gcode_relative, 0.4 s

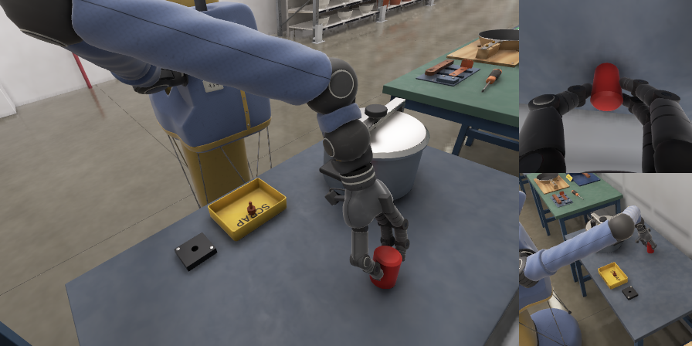R 908 -49 819, 40 8 -91, -21 98 -1, 41, tips 0 -32 176, 15 31 178, -15 32 178. Base. Camera 1106 -405 1322, -72 37 -59, 52 85 -10

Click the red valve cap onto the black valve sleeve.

G91 G1 X-15.6 Y10.4 Z42.2 A0.8 B-0.2 C0.5 S26.3
